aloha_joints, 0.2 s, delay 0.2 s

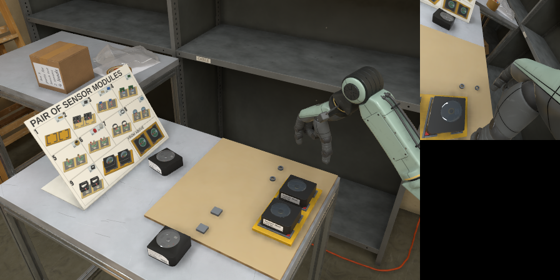R joints 29 3 127 -7 -97 10, 474 -226 164, -5 4 -100, 74 -67 -6, 63, tips 20 0 149, 19 112 150, 8 52 89, -13 48 80. Torso joints 832. Base. Camera 416 696 829, 30 -76 -58, -94 -34 -3
[0.509, 0.050, 2.216, -0.125, -1.696, 0.178, 0.55, 0.020, 0.000, 0.149, 0.019, 0.112, 0.150, 0.008, 0.052, 0.089, -0.013, 0.048, 0.080, 0.832, 0.000, 0.000, 0.000]

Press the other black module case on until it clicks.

done
